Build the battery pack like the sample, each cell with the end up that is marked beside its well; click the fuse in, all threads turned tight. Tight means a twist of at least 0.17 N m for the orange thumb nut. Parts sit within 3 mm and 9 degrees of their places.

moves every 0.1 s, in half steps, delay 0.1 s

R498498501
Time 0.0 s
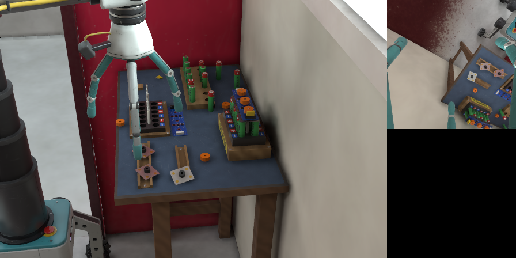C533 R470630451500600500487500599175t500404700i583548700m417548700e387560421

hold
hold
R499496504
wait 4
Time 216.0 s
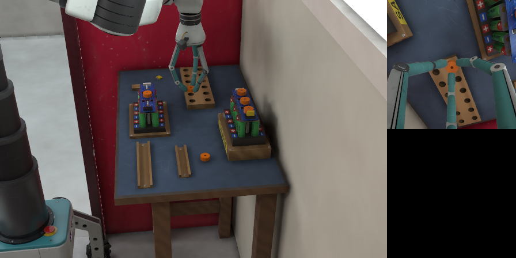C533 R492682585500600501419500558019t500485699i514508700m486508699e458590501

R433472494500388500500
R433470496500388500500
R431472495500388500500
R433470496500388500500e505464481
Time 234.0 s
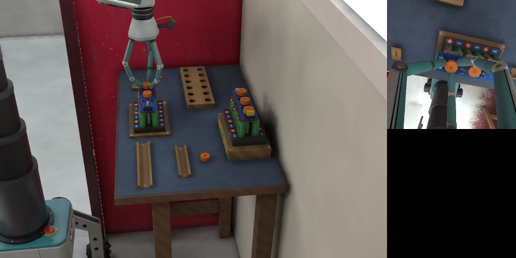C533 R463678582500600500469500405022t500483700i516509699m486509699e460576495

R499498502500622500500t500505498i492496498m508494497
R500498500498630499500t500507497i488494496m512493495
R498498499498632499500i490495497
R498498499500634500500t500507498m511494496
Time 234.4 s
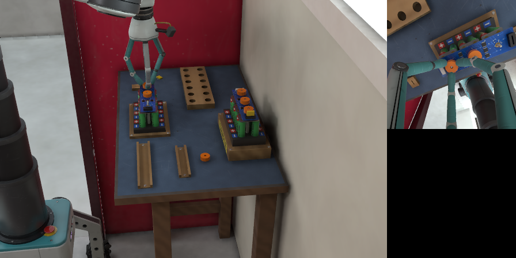C533 R463678582500600500413500451019t500483699i514507699m486508699e459580494

R498498499500634500500m510495497
R498498499500634500500
R498498501500632500500t500508498i490496496m511494496
R498498501500632500500e489530493
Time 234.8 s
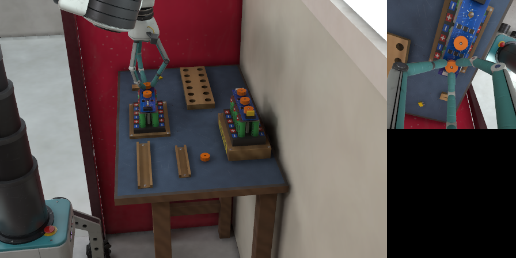C533 R463678582500600500404500528019t500484699i514508699m486508699e457587492

R498498501500634500500t500507498
R498498501500634500500
R498496501500634500500t500506498
R498498501500634500500m510493496
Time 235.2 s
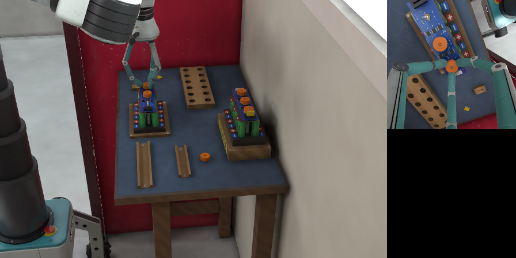C533 R463678582500600500452500588019t500484699i515508699m487508699e455593491

R497496503500634500500e487534496
R497496503500634500500
R497496503500632500500
R498498501500632500500
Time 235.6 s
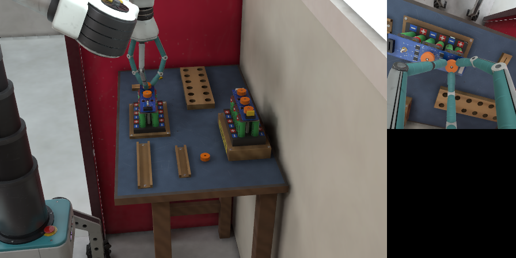C533 R463678582500600500529500596019t500484699i514508699m486507699e452599491

R497496503500634500500
R497496503500634500500e481538501
R497496503500634500500
R497496503500634500500t500508498i489495497m512494496
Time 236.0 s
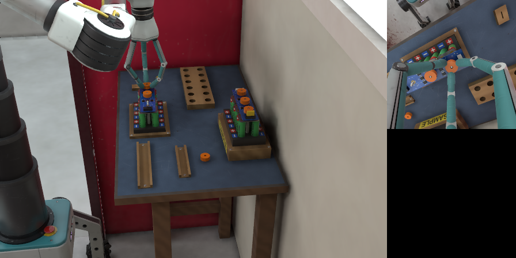C533 R463678582500600500589500546019t500484699i514508699m486507699e449607491

R497496503500634500500t500510497i487494496m514493495
R498496501500634500500t500508497i489495496m512494495
R499498502500632500500t500506498i490496497m510494496e474542505
R499498502500632500500
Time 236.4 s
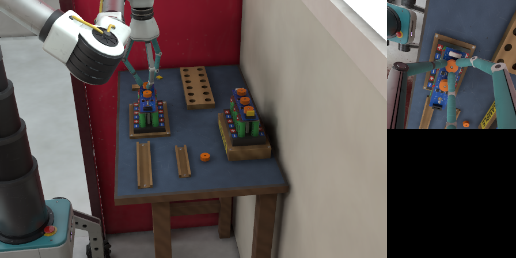C533 R463678582500600500595500469019t500484699i514508699m487508699e444615493

R499496502500634500500
R499496502498626499500
R499496502498590499500e479528509
hold
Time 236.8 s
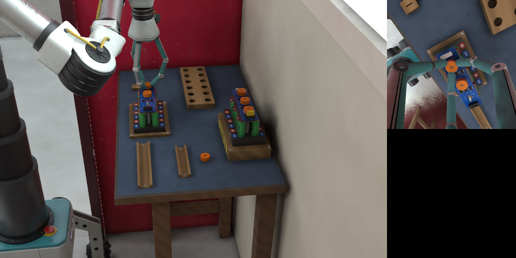C533 R463678582499600500551500414019t500484699i514508699m486507699e439622495

R499496502501516498500
hold
Rt500509497i488495495m513494495
Rt500510497i486494495m515493495
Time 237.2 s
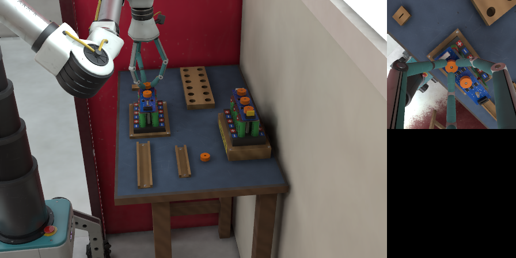C533 R463678582500600500544500410019t500484699i514508699m486507699e439622495

R499496502500494500500t500505499i493497498m507496498
R499492502500486500500t500499500i501500500m500500501
R499492502498458499500m499500500
R498492501498416499500t500498500i502501500m499501499
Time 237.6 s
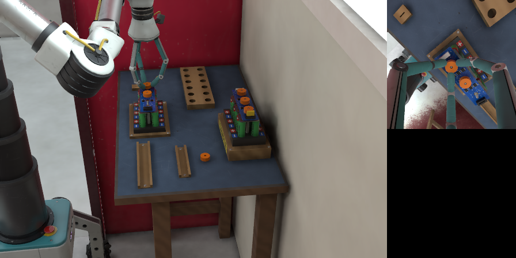C533 R463677582500600500552500414022t500482699i515508699m484508700e440621495

R498496501500380500500t500498500i502501500m499501499
R498498501500360500500t500497500i503502500m499502499e534446480
R498500501500354500500i503502500m498502500
R498498501500352500500
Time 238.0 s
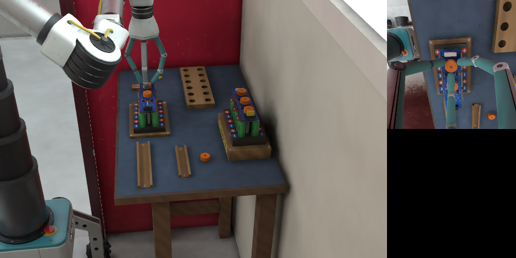C533 R463677582501600500597499474028t500479699i518510699m482510699e445613493

R496500501500352500500t500499500
R498498501500352500500m499501501e526448489
R498498501500352500500t500499501
R498498501500352500500
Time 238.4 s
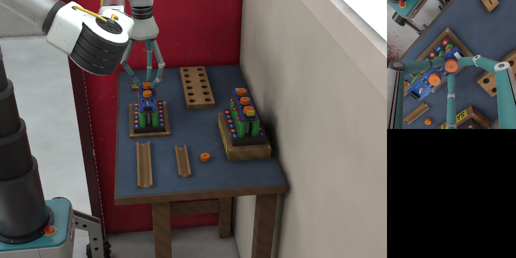C533 R463677582501600500581499558031t500478699i519511699m481511700e450605491

R498498501500352500500
R498498501500352500500
R498498501500352500500e521452500
R498498501498352499500
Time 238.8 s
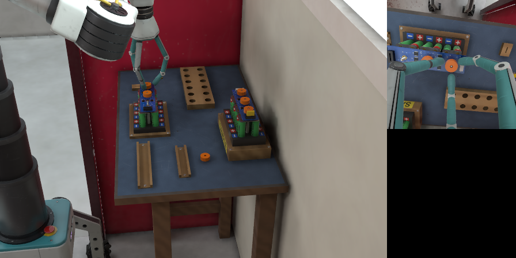C533 R463677582500600500507499600031t500478700i519511699m481511700e453597491

R498498501498352499500
R498498501500352500500
R498498501500352500500
R498496501500352500500e514456502
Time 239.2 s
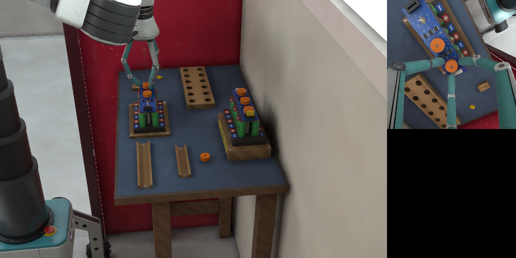C533 R463677582500600500427500569031t500478700i519511699m481511700e456590492

R498498501500352500500
R498498501500352500500
R498498501500352500500
R498498501500352500500
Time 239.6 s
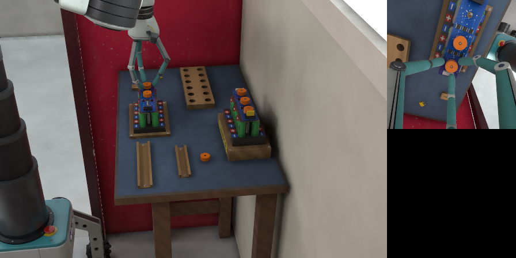C533 R463677582500600500401500488031t500478700i519511699m481511700e458583493

R498498501500352500500e509460505
R499498502501352498500
R498498501501352498500
R498498501500352500500
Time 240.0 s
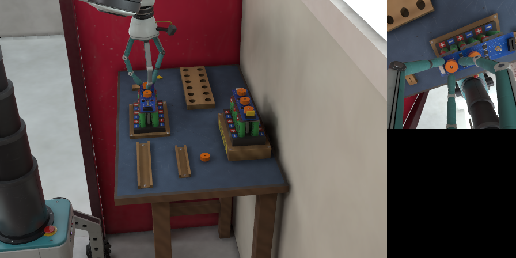C533 R463677582500600500446500416031t500478700i519511699m481511700e460577495

R498496501500378500500
R498498501500424500500
hold
hold
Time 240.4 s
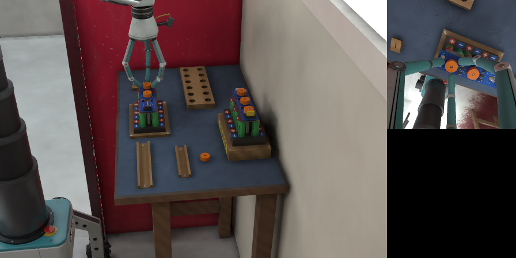C533 R463677582500600500498500400031t500478700i519511699m481511700e461573496

hold
hold
R499500502500514500500t500504500i498499501m503498500
R499502502500528500500t500506500i496498501m505497500
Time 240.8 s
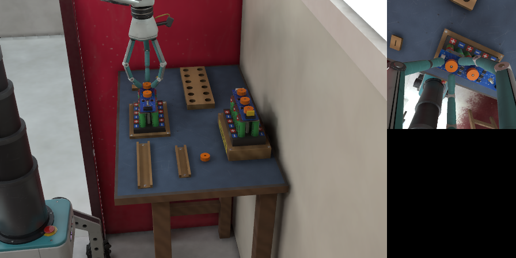C533 R463677582500600500497500400030t500479700i519510699m482510700e460574496

R498502501500538500500t500506500i496498500m505497500
R498500501500546500500t500506500i495497500m505497500e499506498
R498500501498570499500t500503499i496498499m504498499
R499500502498600499500t500507497i491495497m508494496
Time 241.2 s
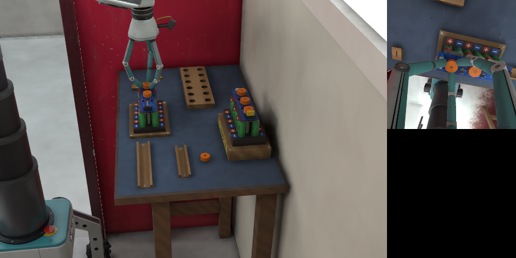C533 R463678582500600500470500405021t500483700i515508700m486509700e460575495

R499500502500622500500t500510496i488494495m511492495
R500498500500630500500
R498498499500634500500t500508497
R498498499500634500500i490494496
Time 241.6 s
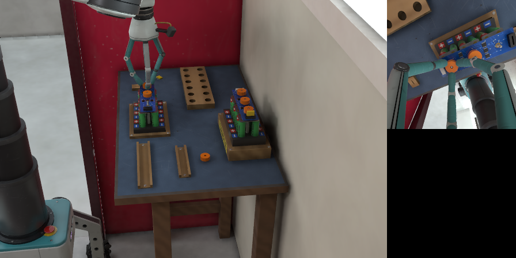C533 R463678582500600500413500450019t500484699i514508699m486509699e459581494

R498498501500634500500
R498498501500634500500e490530491
R498498501498634499500
R498496501498634499500
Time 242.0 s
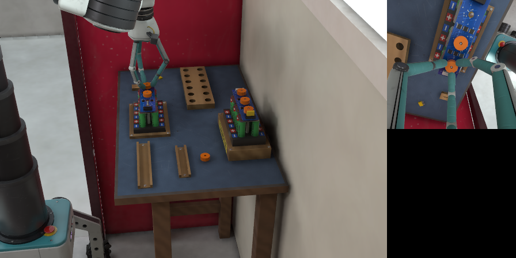C533 R463678582500600500404500528019t500484699i514508699m486509699e457587492

R498498501500632500500
R498498501500632500500
R498496501500634500500
R498498501500634500500m510491496e487532494
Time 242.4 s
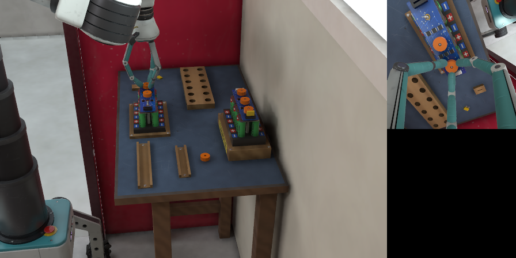C533 R463678582500600500452500588019t500484699i514508699m486508699e455593491

R498498501500634500500
R498496501500634500500
R498496501500634500500
R498496501500634500500
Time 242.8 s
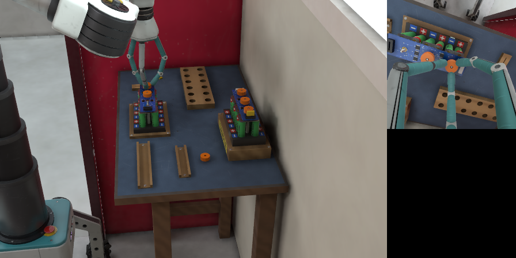C533 R463678582500600500530500596019t500484699i514508699m486508699e452600491

R498496501500632500500
R498496501500632500500e481538501
R498496501500634500500
R497496503500634500500
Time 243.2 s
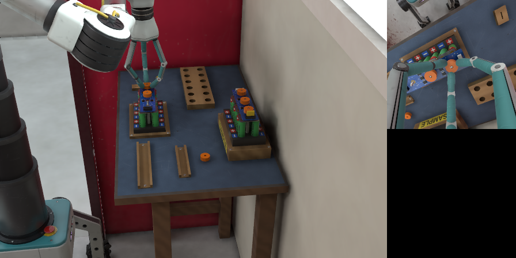C533 R463678582500600500589500546019t500484699i514508699m486508699e449607491

R497496503500634500500
R499496504500634500500e476540506
R499496502500634500500
R499496502500634500500t500510497i488493495m512492495
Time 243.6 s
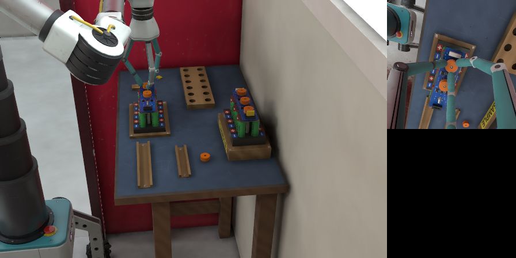C533 R463678582500600500595500469019t500484699i514508699m486507699e444614493

R498496501500634500500t500511497i486493495m514492495
R499496504500626500500t500510497i488494495m512493495e472544513
R499496504498588499500t500509498i490495497m510494496
R499496502498546499500t500508498i490494496m510493496
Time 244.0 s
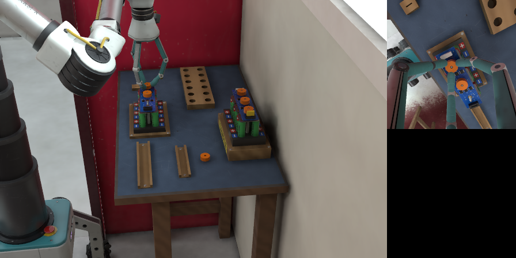C533 R463678582500600500550501414019t500484699i514508699m486508699e439622495

Rt500509497i489493496m512492495
R499496502501504498500t500511496i487492495m514491494
Rt500512496i485491494m516491494
hold
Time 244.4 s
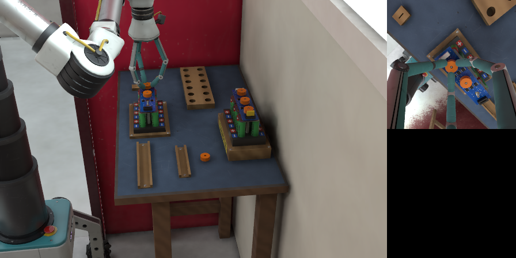C533 R463678582500600500544500410019t500484699i514508699m486507699e439623495

hold
R499494502500490500500t500506498i493496497m508495497
R499492502500476500500t500499500i500500501m500499500
R499492502500436500500i501500500m499500500
R499492502500396500500t500499500i502500500m499501500
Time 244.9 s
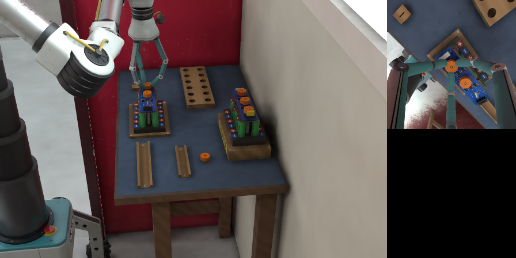C533 R463678582500600500551500414022t500483699i514509700m484508700e440621495

R498496501500366500500t500498500i502501500m500501500e534446482
R498500501500356500500t500497500i503502500m498502500
R496500501500352500500t500497500i503502500m497502500
R496498501500352500500t500498500
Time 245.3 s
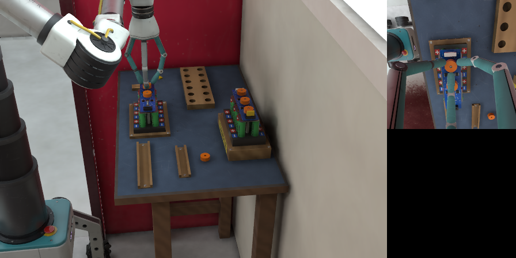C533 R463677582500600500597500474027t500480699i517510700m483509700e446612493

R498498499500352500500t500498500m499501500e528446489
R498498499500352500500i501501500
R499498502500352500500m500501500
R498498501500352500500
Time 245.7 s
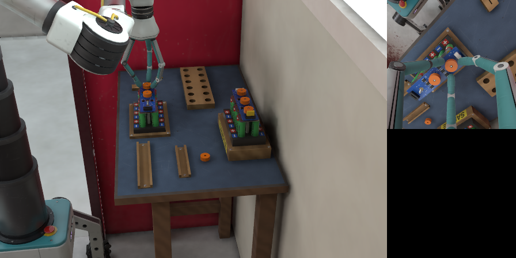C533 R463677582500600500581500558031t500478699i519511700m481510700e450604491

R498498501500352500500
R498498501500352500500e521452498
R498498501500352500500
R498498501500352500500
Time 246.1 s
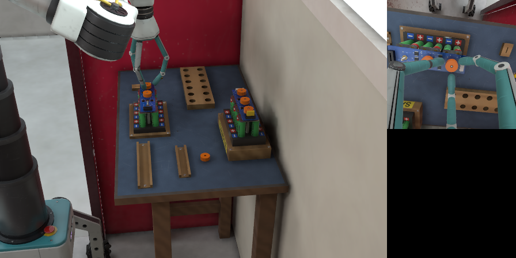C533 R463677582500600500507500600032t500478699i519511700m481511700e454596491

R498498501500352500500
R498498501500352500500
R497498503500352500500e515456506
R498496501500352500500
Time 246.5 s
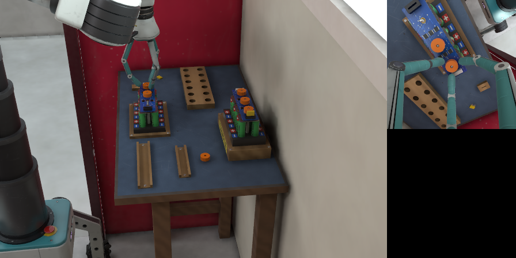C533 R463677582500600500427500569032t500478699i519511700m481511700e456589492

R498498501500352500500
R498498501501352498500
R498498501501352498500
R498496501500352500500
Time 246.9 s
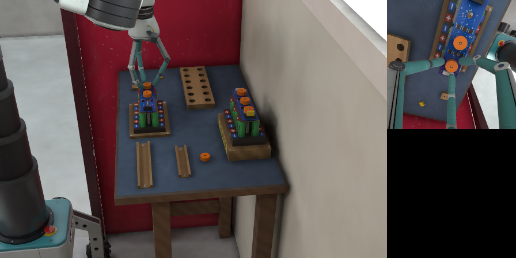C533 R463677582500600500401500488032t500478699i519511700m481511700e458583493

R498498501500352500500e510460509
R499498502500352500500
R499498502500352500500
R498498501500360500500
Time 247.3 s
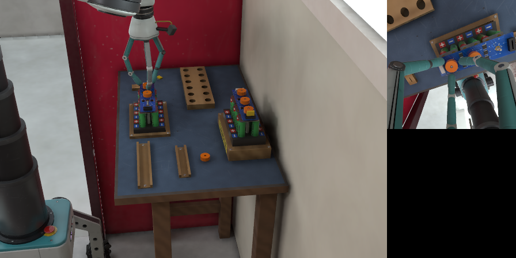C533 R463677582500600500447500415032t500478699i519511700m481511700e460576495

R498498501501400498500
hold
R498498501500482500500
hold
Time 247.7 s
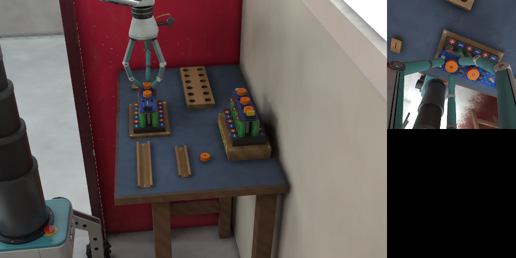C533 R463677582500600500498500400032t500478699i519511700m481511700e461573496

hold
hold
R498500501500514500500t500505500i495497500m505497500
R498504501500528500500t500509500
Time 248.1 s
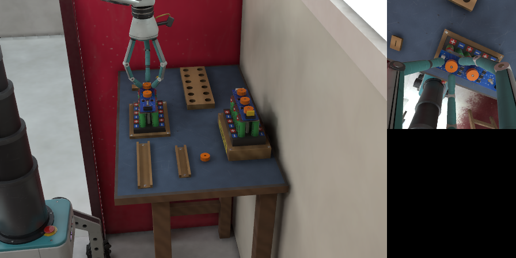C533 R463677582500600500499500400031t500478699i519511700m481511700e461574496

R498504501500538500500t500504500i495497500m505497500
R498500501498546499500i495497500m501499500
R498500501498572499500t500504498i493496497m507495497e497512495
R498498501500600500500t500511497i488494495m513491495
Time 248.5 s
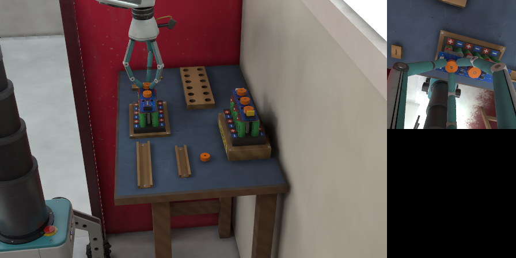C533 R463678582500600500475500403021t500483699i514508700m485509700e460576495

R498498501501622498500t500515495i483492493m517488493
R498498501500630500500
R498498501500632500500m516487493
R498498501500634500500t500513496
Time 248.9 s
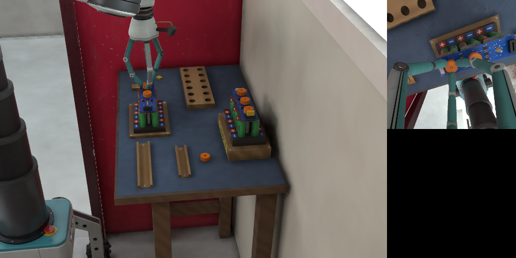C533 R463678582500600500418500442018t500485699i513508699m487509699e459581494

R498498501500634500500m515487493e491530489
R499498502500634500500
R499498502500634500500
R499498502498634499500
